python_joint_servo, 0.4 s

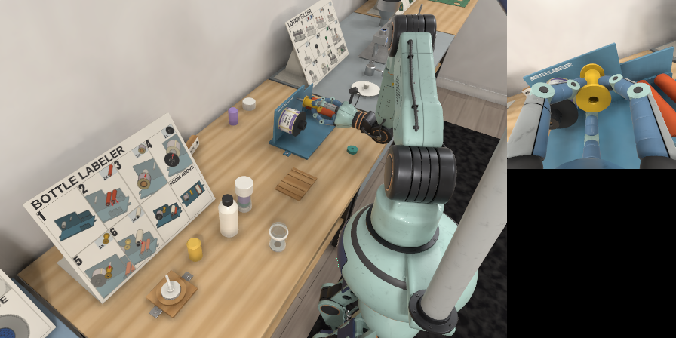R joints 86 60 114 115 91 -33, 241 -504 121, 94 -35 -1, -24 -60 -76, 18, tips 0 -16 145, 16 9 146, -14 9 145. Torso joints 316. Base. Camera 199 614 844, 17 -71 -69, -97 -24 1
arm.servo_j([1.499, 1.054, 1.989, 2.009, 1.590, -0.583])
arm.gripper.move(0.018)
arm.move_thumb(0.000, -0.016, 0.145)
arm.move_index(0.016, 0.009, 0.146)
arm.move_middle(-0.014, 0.009, 0.145)
torso.move(0.316)
base.move(0.000, 0.000, 0.000)

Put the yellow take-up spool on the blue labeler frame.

arm.servo_j([1.428, 1.057, 1.946, 2.081, 1.564, -0.550])
arm.gripper.move(0.003)
arm.move_thumb(0.001, 0.005, 0.134)
arm.move_index(-0.017, -0.009, 0.119)
arm.move_middle(0.014, -0.003, 0.127)
